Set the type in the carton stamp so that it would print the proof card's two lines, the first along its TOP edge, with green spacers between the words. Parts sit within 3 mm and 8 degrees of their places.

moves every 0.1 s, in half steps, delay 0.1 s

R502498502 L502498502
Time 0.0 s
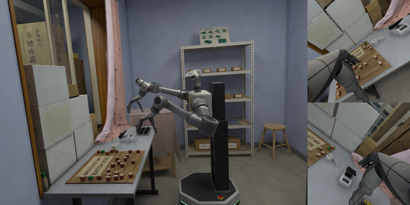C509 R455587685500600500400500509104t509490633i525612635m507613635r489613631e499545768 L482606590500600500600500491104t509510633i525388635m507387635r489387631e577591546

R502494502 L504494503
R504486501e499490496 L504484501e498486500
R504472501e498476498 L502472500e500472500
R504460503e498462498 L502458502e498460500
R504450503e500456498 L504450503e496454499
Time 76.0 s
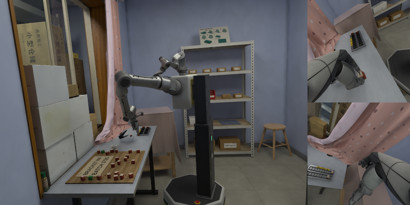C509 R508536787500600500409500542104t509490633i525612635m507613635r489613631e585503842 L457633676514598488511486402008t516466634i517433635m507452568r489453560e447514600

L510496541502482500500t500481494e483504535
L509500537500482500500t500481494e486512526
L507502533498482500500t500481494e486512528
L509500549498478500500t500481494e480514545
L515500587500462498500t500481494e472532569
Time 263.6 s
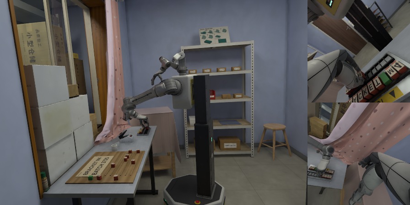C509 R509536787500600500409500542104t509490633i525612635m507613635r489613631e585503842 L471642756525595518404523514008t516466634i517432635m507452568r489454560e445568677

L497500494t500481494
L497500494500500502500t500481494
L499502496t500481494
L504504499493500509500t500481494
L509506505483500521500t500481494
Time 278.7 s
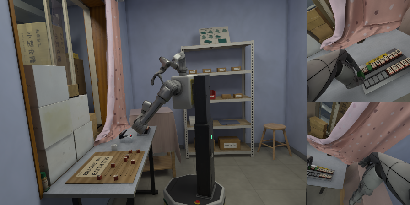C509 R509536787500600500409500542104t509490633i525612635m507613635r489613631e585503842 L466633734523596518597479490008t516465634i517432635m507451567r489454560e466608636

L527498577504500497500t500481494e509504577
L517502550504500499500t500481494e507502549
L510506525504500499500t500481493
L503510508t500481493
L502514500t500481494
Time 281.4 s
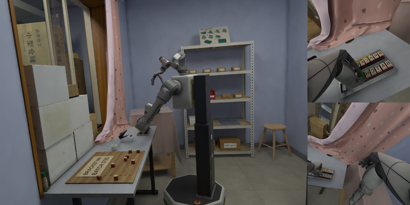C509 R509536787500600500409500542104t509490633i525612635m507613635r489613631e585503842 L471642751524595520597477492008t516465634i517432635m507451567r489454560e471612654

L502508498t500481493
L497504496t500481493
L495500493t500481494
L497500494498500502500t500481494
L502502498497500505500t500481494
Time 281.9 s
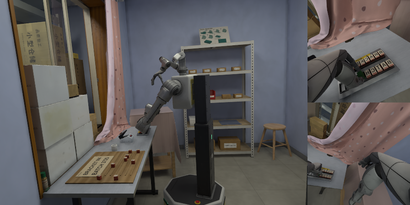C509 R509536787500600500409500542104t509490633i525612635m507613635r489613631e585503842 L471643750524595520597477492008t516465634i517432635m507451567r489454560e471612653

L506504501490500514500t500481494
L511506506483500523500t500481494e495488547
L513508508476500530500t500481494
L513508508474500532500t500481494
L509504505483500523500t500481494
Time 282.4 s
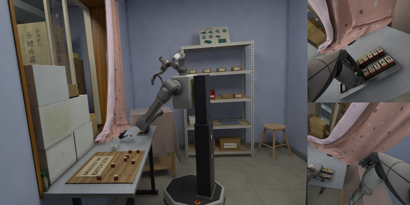C509 R508536787500600500409500542104t509490633i525612635m507613635r489613631e585503842 L472646751506600505600494494008t516466634i517432635m507451567r489454560e471611662

Lt500481494
Lt500481494
Lt500481494
Lt501483495i502516495
Lt500493498i501507498
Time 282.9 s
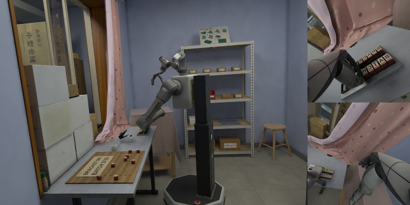C509 R508536787500600500409500542104t509490633i525612635m507613635r489613631e584503842 L472646751499600500600501494008t516466634i517432635m507451567r489454560e471610667

Lt500501500i500499500
hold
Lt500501500
Li500499500
Lt500502500i500498500
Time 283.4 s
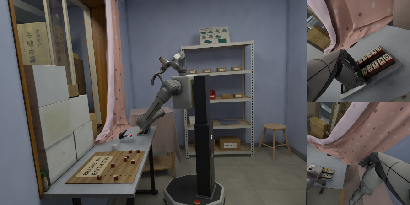C509 R509536787500600500409500542104t509490633i525612635m507613635r489613631e585503842 L472646752499600500600501494011t516468634i517430635m507451567r489454560e471610667

Lt499504500i500496500
Li500497500m500500501r500500501
Li500499500m500501506r500502505
Li499500500m500502508r500503507
L502500498m500502508r500503507e512508502
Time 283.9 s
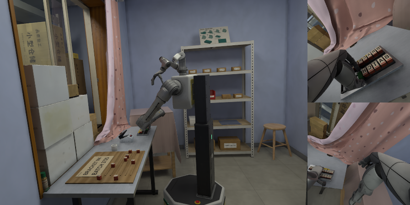C509 R509536787500600500409500542104t509490633i525612635m507613635r489613631e585503842 L472646752499600500600501494016t515472634i517427635m507452571r489455563e471610667

Lr500501506e528522500
L502498498m500501504e536528499
L502492498m500500502e529520502
L502484498m500500502r500500501e527516504
L502472500m500499502e584548510
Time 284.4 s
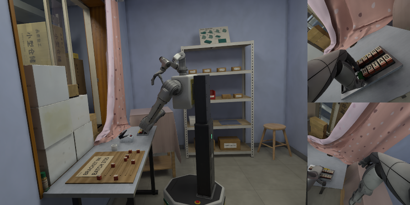C509 R509536787500600500409500542104t509490633i525612635m507613635r489613631e585503842 L472645752499600500600501494016t515472634i517426636m507454578r489457570e478615666

L499464492e611558512
L494464473e593544502
L489464453500502502500e569532486
L478474422e538526454
L471486397500504502500
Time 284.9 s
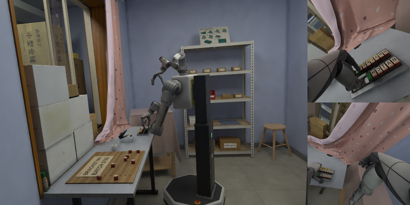C509 R509536787500600500409500542104t509490633i525612635m507613635r489613631e585503842 L471636745500600500600500493016t515472634i517426636m507453580r489457571e499626666

L466494380498506500500
L465498370498506500500
L464498368500506500500
L464498368500506500500
L464500368498506500500
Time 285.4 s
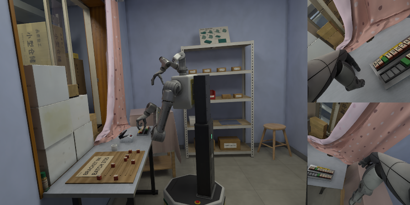C509 R509536787500600500409500542104t509490633i525612635m507613635r489613631e585503842 L461635712500600501599500487016t515472634i517426636m507453580r489457571e501629638

L464500368498504502500
L464500368500504502500e520460360
L464498368500506500500e523446357
L464498368498506500500e532434360
L464500368498506500500e539424367
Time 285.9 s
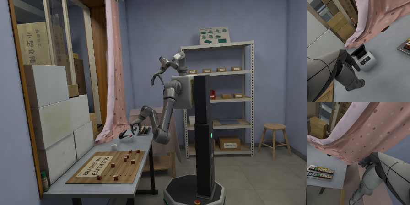C509 R508536787500600500409500542104t509490633i525612635m507613635r489613631e585503842 L452635676500600500598500482016t515472634i517426636m507453580r489457571e507621600

L464500368500506500500e546416374
L464498368500504502500e550410386
L464498368500504502500e552404399
L465498370500506502500
L464498368500506502500
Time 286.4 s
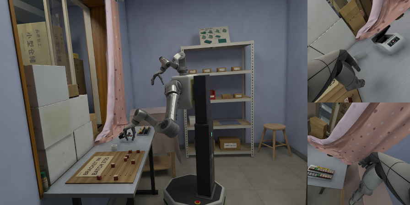C509 R508536787500600500409500542104t509490633i525612635m507613635r489613631e585503842 L442635640500600500597500476016t515472634i517426636m507453580r489457571e519597567

L464500368498506502500
L465500370498506500500
L465498370500504500500
L465498370500504502500
L465498370498506502500
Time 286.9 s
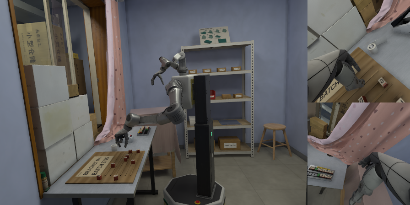C509 R508536787500600500409500542104t509490633i525612635m507613635r489613631e585503843 L432635604501600501596500471016t515472634i517426636m507453580r489457571e529570551

L465498372498506500500
L467500369498506500500
L467500371498506500500
Re498500500 L465496374e442416504
L463494372498502500500e465482507
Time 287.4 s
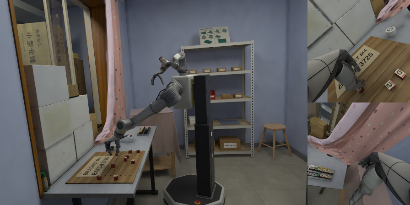C509 R508536786500600500409500542104t509490633i525612635m507613635r489613631e585503843 L423636569501600500594500465016t515472634i517426636m507453580r489457571e522543547

Re498500500 L465496370498504500500e485552506
L467500373500506500500e481582511
L470506377500508500500e460586520
L472510395e437570525
L477518414500504498500
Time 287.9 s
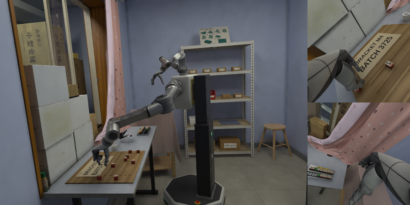C509 R508536786500600500409500542104t509490633i525612635m507613635r489613631e585503843 L412636531499600501592501460016t515472634i517426636m507453580r489457571e510557551

L486518443498504498500
L494520471
L500518488
L502514498
L502508502
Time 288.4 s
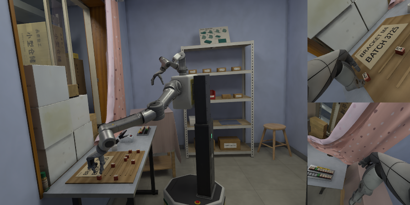C509 R508536786500600500409500542104t509490633i525612635m507613635r489613631e585503843 L410641522500600500591500459016t515472634i517426636m507453580r489457571e500565557

hold
hold
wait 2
L502498502
L503498504
L503498506
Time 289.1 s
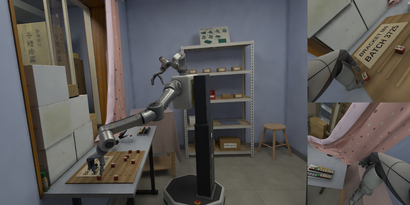C509 R508536786500600500409500542104t509490633i525612635m507613635r489613631e585503843 L410642523500600500591500459016t515472634i517426636m507453580r489457571e499565557

hold
hold
L505504507500502502500
L508514513
L507522509
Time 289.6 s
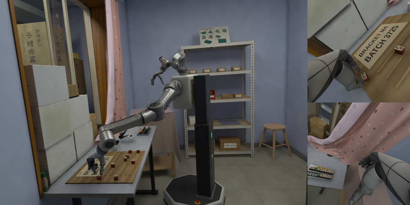C509 R508536786500600500409500542104t509490633i525612635m507613635r489613631e585503843 L410643524500600500591500458016t515472634i517426636m507453580r489457571e501566556

L505522503
L502518502
L502510502
L502504502
hold
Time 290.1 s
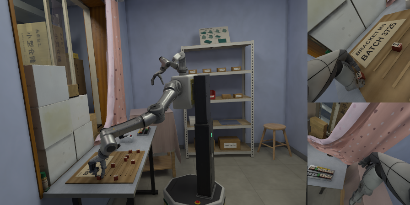C509 R508536786500600500409500542104t509490633i525612635m507613635r489613631e585503843 L410648525500600500591500458016t515472634i517426636m507453580r489457571e500569558

hold
L502496500
hold
Lt500498500i499502500
Lt501495500i500505500
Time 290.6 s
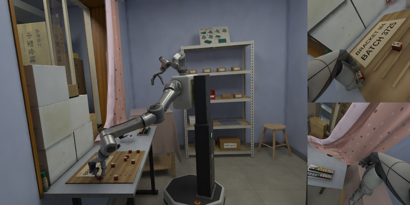C509 R508536786500600500409500542104t509490633i525612635m507613635r489613631e585503843 L410648525500600500591500458016t515472634i516426636m507453580r489457571e500569558

Li500506500
Lt501496500i501506500
Lt500499500
Lt501493498i501507498m500500499
Lt501485496i502514495m500500497r500500497
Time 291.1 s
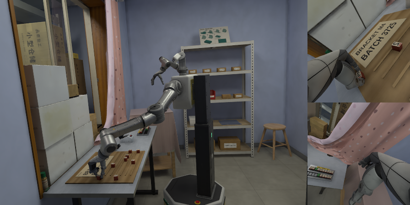C509 R508536786500600500409500542104t509490633i525612635m507613635r489613631e585503843 L410648525500600500591500458010t515468634i517432636m507453580r489457571e500569558

Lt502480493i503519493m500500496
L502496502t502480493r500500497
L502490502t502480493i503519493m500500497r500500497
L502480502t502480494m500500497r500500497
L505466505t502481494m500500497r500500497
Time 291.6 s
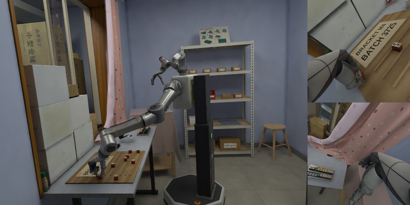C509 R508536786500600500409500542104t509490633i525612635m507613635r489613631e585503843 L410647525500600500591500458007t516466634i518433635m507453575r489457566e500569558

L506456513t502480494m500500497r500499497
L511452535502498498500t502480493m500500497r500499497e539452474
L519450558t502480493m500500497e552436468
L527458585502496498500t502480493m500500497r500499498e554426468
L532468608503494495500t502480494m500499497e545418475
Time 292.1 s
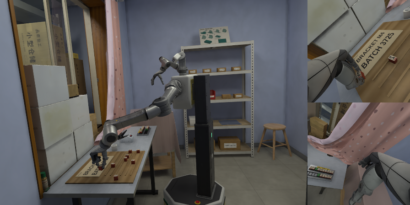C509 R508536786500600500409500542104t509490633i525612635m507613635r489613631e585503843 L413636534501600500591499460007t516466634i518433635m507453570r489456562e509558551

L536480622503494495500t502481494r500499499e524410484
L537492628503494495500t502481494m500499499r500498499
L539498630503496495500t502480493e496430501
L539500630505496495500t502480493e514482496
L539498630505494495500t502480493e531538493
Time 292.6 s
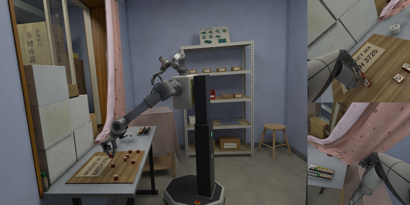C509 R508536787500600500409500542104t509490633i525612635m507613635r489613631e584504843 L422633567506600501593495464008t516466634i518433635m507452568r489453560e515534548

L537498630503494495500t502480494
L535498628504494497500
L535496628504494497500
L535498626503494495500
L535498626505494495500
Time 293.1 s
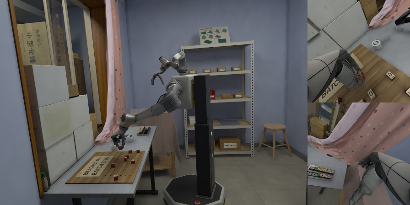C509 R508536786500600500409500542104t509490633i525612635m507613635r489613631e584503843 L432633602509599504595492469008t516466634i518433635m507452568r489453560e522551547

L537498626505494495500
L537498626503494495500
L537498628503496495500
L537498626503496493500
L537498626503494493500
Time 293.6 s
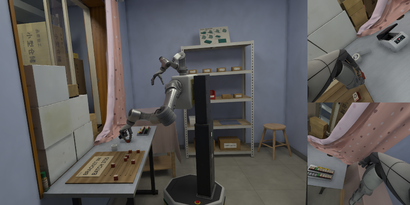C509 R508536787500600500409500542104t509490633i525612635m507613635r489613631e584503843 L441633637513599507596489474008t516466634i518433635m507452568r489453560e514573555

L537498626505494495500
L537498626505496495500
L537498626503496495500
L537498626503494495500
L537498626503494493500
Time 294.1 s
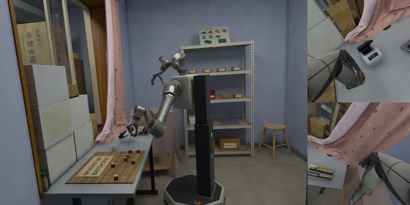C509 R508536787500600500409500542104t509490633i525612635m507613635r489613631e584503843 L450633672517598511597486479008t516466634i518433635m507452568r489453560e498599576

L537498626503496493500e441556622
L537498626503496495500e446544625
L536500624503494495500e463544633
L538500624505494495500e478542637
L539498626505494495500e486534636
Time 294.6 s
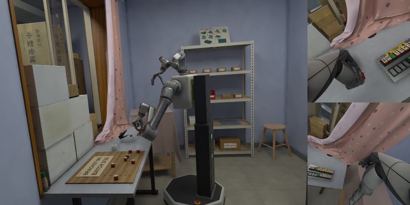C509 R508536787500600500409500542104t509490633i525612635m507613635r489613631e585503843 L461633710521597515597481485008t516466634i518433635m507452568r489453560e484618618

L536498624503496495500e494524634
L534498618503496495500e500514625
L532498608503494495500e504506611
L527498585504496497500
L519498560504498499500
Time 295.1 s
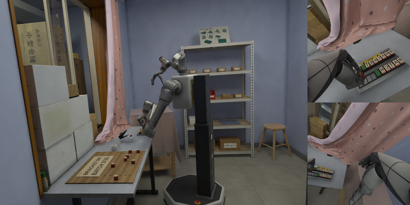C509 R509536787500600500409500542104t509490633i525612635m507613635r489613631e585503843 L469633739524595518597478489008t516466634i518433635m507452568r489453560e483621646

L511502533504498499500
L504508514
L502512502
L502514498
L499514496
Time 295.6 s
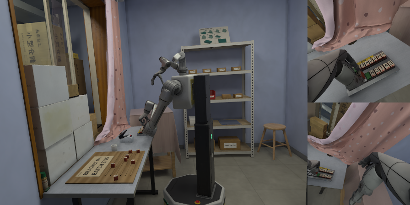C509 R508536787500600500409500542104t509490633i525612635m507613635r489613631e584503843 L471635746524595520597478489008t516466634i518433635m507452568r489453560e485621654

L499512496
L502508498
Lt505480493
hold
hold
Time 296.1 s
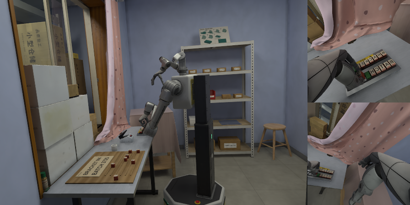C509 R509536787500600500409500542104t509490633i525612635m507613635r489613631e585503843 L471638746524595520597478489008t516466634i518433635m507452568r489453560e486622653

hold
hold
L499498494
Lt505480494
Lt505480494
Lt505480494
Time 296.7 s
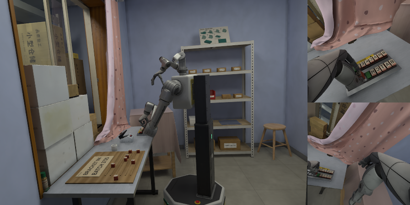C509 R509536787500600500409500542104t509490633i525612635m507613635r489613631e585503843 L470638745524595520597478489008t516466634i518433635m507452568r489453560e486622652

Lt505480493
L502500498t505480493
L502510498500498500500t506480493
L501520496t506480493
L504520497502498500500t506480493
L502516500t506480493e499500494
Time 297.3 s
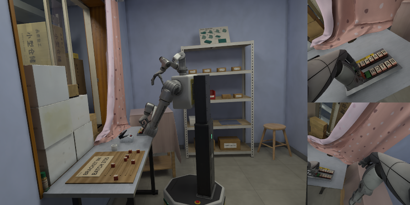C509 R509536787500600500409500542104t509490633i525612635m507613635r489613631e585503843 L471640745524595520597477490008t516466634i518433635m507452568r489453560e487623652

L502510498t506481493
L500506498t506481493
L497502496t506481494i502519494
L495500493t506480494
L497502494498500502500t506480494
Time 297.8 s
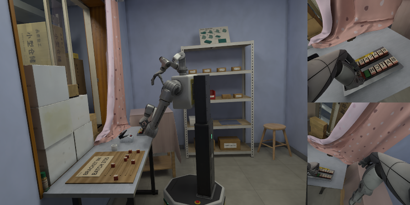C509 R509536787500600500409500542104t509490633i525612635m507613635r489613631e585503843 L470643745524595521597477491008t516466634i517433635m507452568r489453560e487623650

L502504498497500505500t506481494
L506504501490500514500t506481494
L511506506481500523500t506481494
L513510508476500530500t506481494i503519493
L513510508474500532500t506481494
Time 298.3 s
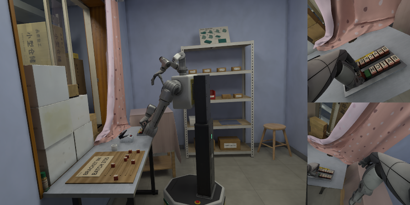C509 R509536787500600500409500542104t509490633i525612635m507613635r489613631e585503843 L471645745515598513599486492008t516466634i517432636m507452568r489453560e486622654

L508504503483500521500t506481494
L504500499t506481493
Lt506481493
Lt505481493
L502498498t504485495i502516495
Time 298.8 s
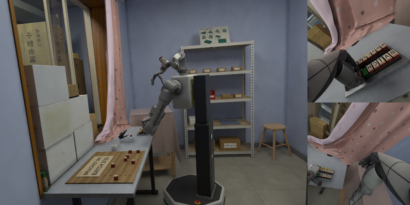C509 R508536787500600500409500542104t509490633i525612635m507613635r489613631e584503843 L472646746499600501600501493008t516465634i516432636m507452568r489453560e486621660

Lt502494499i501506499
Lt500501500i500499500
hold
hold
Lt500501500i500500499
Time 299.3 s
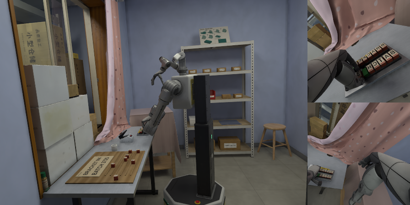C509 R509536787500600500409500542104t509490633i525612635m507613635r489613631e584503843 L472646746500600501600500493010t516467634i516430636m507452568r489453560e486621660

Lt500502500i500498500
Lt499504500i500496500
hold
Lm500501505r500502505
Lm500502508
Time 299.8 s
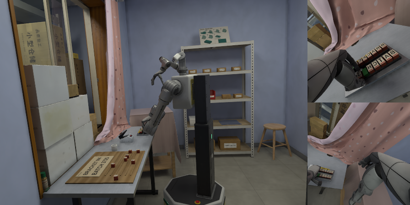C509 R509536787500600500409500542104t509490633i525612635m507613635r489613631e584503843 L472646746500600501600500493016t515471634i516427636m507452568r489453560e486621660

L502492498m500501509r500501506
L502484498r500501506
L500472498m500499504r500501505
L499462494r500501504e555524514
L494460475m500500502e590542505
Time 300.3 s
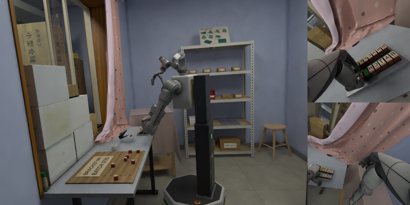C509 R508536787500600500409500542104t509490633i525612635m507613635r489613631e584503843 L472642746500600501600501492016t515472634i516426636m507453578r489456570e490623662

L488466449500498502500e583538490
L480474420500496502500e552528458
L472486393e525520426
L465494372e507512398
L461498362498496500500e503504382
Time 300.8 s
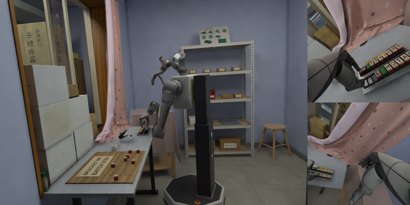C509 R509536787500600500409500542104t509490633i525612635m507613635r489613631e584503843 L468635731500600501600500494016t515472634i516426636m507453580r489456571e502629653

L463500362e504496376
L465500362498496500500e509488371
L467500361498496502500e517480368
L467498361498496502500e523470365
L468498363500496500500e529460368
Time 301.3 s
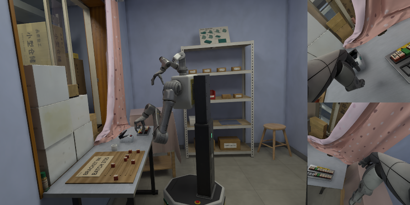C509 R509536787500600500409500542104t509490633i525612635m507613635r489613631e585503843 L458635693500600501600500497016t515472634i516426636m507453580r489456571e506628619

L468500363500496500500e537450369
L470500363498496500500e546440374
L472498367e551430381
L474498366498496502500e557424391
L476500366e562420400
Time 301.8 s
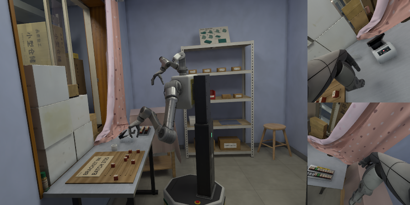C509 R508536787500600500409500542104t509490633i525612635m507613635r489613631e585503843 L450635657500600501600500500016t515472634i516426636m507453580r489456571e517613583

L477500368500496502500e564418414
L479498370500496502500
L481498369498496500500
L481500371498496500500
L483500371498496502500
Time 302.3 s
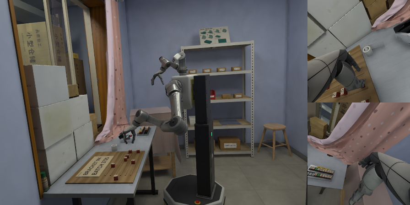C509 R508536787500600500409500542104t509490633i525612635m507613635r489613631e585503843 L444635621500600501600500502016t515472634i516426636m507453580r489456571e534590561

L485500371498496502500
L487500372e536436472
L488498374498496500500e527438476
L490498374498494500500e521444481
L492500374
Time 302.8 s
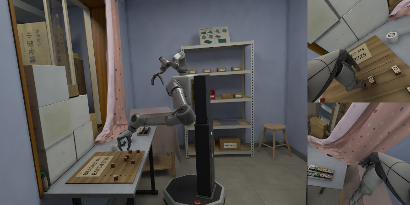C509 R508536787500600500409500542104t509490633i525612635m507613635r489613631e585503843 L440635586500600501600500505016t515472634i516426636m507453580r489456571e545572552

L492500376498496502500
L494498378
L494498378498496500500
L494498378
L496500379498496500500e481470493
